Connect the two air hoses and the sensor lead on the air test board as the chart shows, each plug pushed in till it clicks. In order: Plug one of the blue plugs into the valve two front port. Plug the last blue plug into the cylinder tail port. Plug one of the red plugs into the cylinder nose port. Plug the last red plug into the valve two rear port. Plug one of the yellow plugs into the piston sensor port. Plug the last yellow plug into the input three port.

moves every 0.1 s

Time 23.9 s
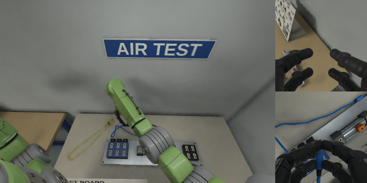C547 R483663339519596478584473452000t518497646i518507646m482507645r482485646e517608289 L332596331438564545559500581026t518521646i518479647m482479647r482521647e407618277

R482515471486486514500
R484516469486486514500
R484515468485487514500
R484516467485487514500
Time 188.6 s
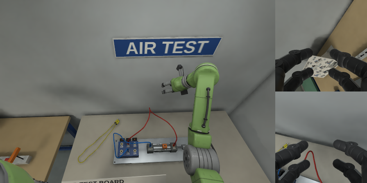C547 R546620371471580552594515530039t518472647i518527646m482528647r482472647e556618279 L323592302453565560540576449026t518521646i518479647m482479647r482521647e412599252

R566494497504512495500
R559495495503511495500
R549496494503510496500
R535497495502507497500
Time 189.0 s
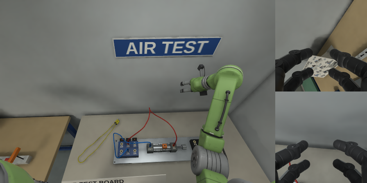C547 R570618370484579560598508516039t518472647i518527646m482528647r482472647e562618277 L323592302453565560540576449026t518521646i518479647m482479647r482521647e412599252

R523498496501505498500
R512499497
hold
hold
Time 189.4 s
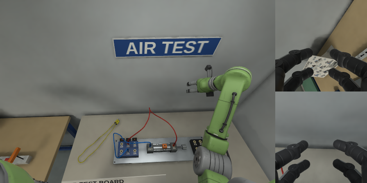C547 R577617369488578561599506512039t518472647i518527646m482528647r482472647e563618276 L323592302452565560540576449026t518521646i518479647m482479647r482521647e412599252

R500499499
hold
hold
B500498496
